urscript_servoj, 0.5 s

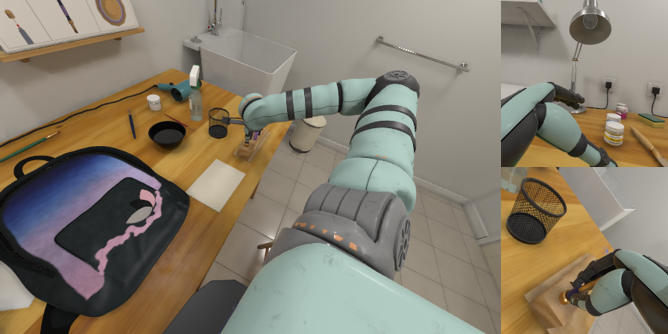R joints -29 103 19 120 77 -86 134, 388 -522 95, 0 -1 -100, 40 -92 1, 5, tips 12 31 104, 20 49 105, 5 49 105. L joints -47 52 24 124 46 16 58, 341 449 119, 74 -52 -43, -67 -62 -41, 81, tips 13 10 103, 18 -89 104, 3 -89 105. Torso joints 173. Base. Head -55 43. Camera 148 -67 535, 26 -60 -76, -80 -57 18
servoj([-0.5020, 1.7940, 0.3324, 2.0995, 1.3432, -1.5061, 2.3468]) # right
rq_move(238) # right
set_thumb([0.012, 0.031, 0.104]) # right
set_index([0.020, 0.049, 0.105]) # right
set_middle([0.005, 0.049, 0.105]) # right
servoj([-0.8259, 0.9075, 0.4205, 2.1677, 0.8039, 0.2784, 1.0070]) # left
rq_move(0) # left
set_thumb([0.013, 0.010, 0.103]) # left
set_index([0.018, -0.089, 0.104]) # left
set_middle([0.003, -0.089, 0.105]) # left
set_torso([0.173])
set_base([0.000, 0.000, 0.0000])
set_head([-0.9605, 0.7488])

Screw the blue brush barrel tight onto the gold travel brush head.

servoj([-0.6031, 1.5151, 0.5498, 2.1111, 1.2117, -1.2635, 1.6217]) # right
rq_move(213) # right
set_thumb([0.011, 0.026, 0.104]) # right
set_index([0.020, 0.053, 0.105]) # right
set_middle([0.005, 0.054, 0.105]) # right
servoj([-0.8332, 0.9077, 0.4299, 2.1741, 0.8062, 0.2792, 1.0096]) # left
set_torso([0.171])
set_base([0.000, 0.000, -0.0001])
set_head([-0.9593, 0.7485])
